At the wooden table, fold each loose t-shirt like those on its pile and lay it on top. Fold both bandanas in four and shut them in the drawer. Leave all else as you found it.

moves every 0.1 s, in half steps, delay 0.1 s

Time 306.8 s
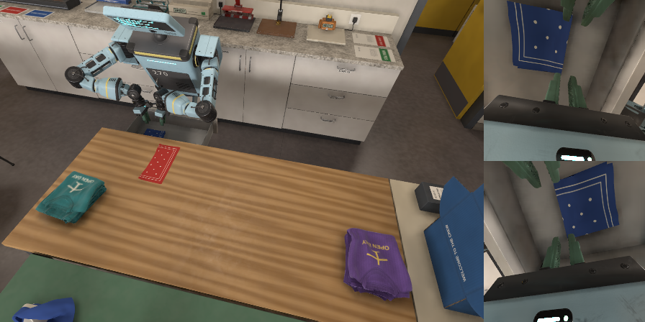C548 R362784580516599497479500402022e279710583 L387784575484599503520500598022e463726536

R510466471 L510466471
R510462469 L510462469
R513460465 L513460465
R516460460 L516460460
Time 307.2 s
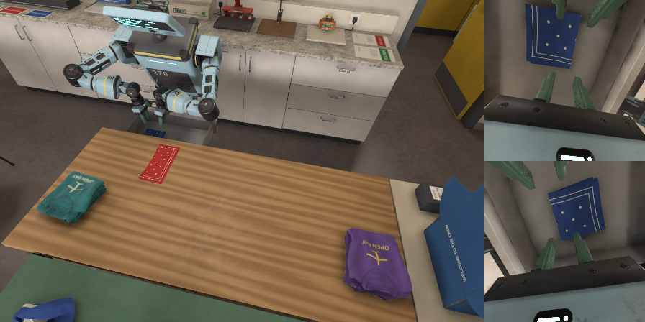C548 R365776573516599497479500402035e281704579 L389776568484599503520500598035e467720533

R519460457 L519460455
R521460453 L521462453e533462491
R524460448 L524462448e537458492
R529462443 L527462443
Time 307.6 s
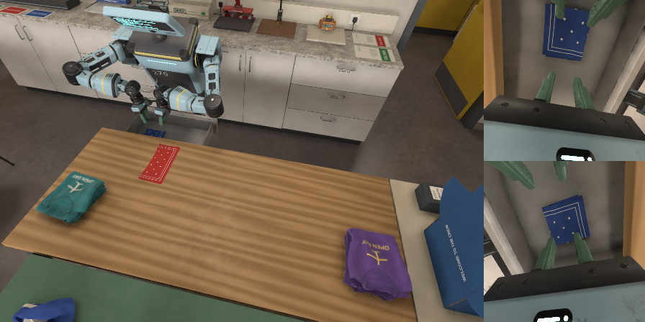C548 R369767562516599497479500402035e286698574 L394767557484599503520500598035e475712531

R532464438e537474470 L532464438
R535468435e538474469 L535468435
R539472432 L538472431500502498500
R538476431 L538476429
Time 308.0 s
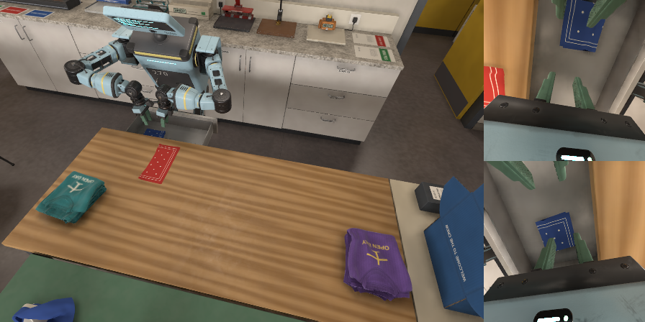C548 R377760548516599497480500402035e294693567 L401760543485599503521500598035e486705532

R538478427 L538478427
R535482423 L535482425
R530484422 L530484422
R526488421 L526488421
